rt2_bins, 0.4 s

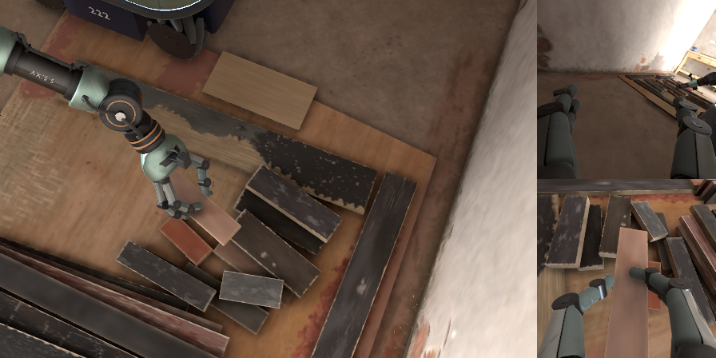R 371 -504 97, 63 -24 -74, -20 -97 14, 30, tips 0 -24 145, 12 12 142, -12 34 147. L 408 271 176, 59 -81 -7, -75 -57 32, 126, tips 0 75 145, 12 -74 147, -12 -74 147. Camera 584 -749 1085, -10 32 -94, 92 39 3

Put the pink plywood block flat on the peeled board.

0 111 202 130 129 128 170 220 128 124 129 128 131 129 128 131 129 128 128 128 128 128 128 0 128 128 128 128 128 128 128 128 128
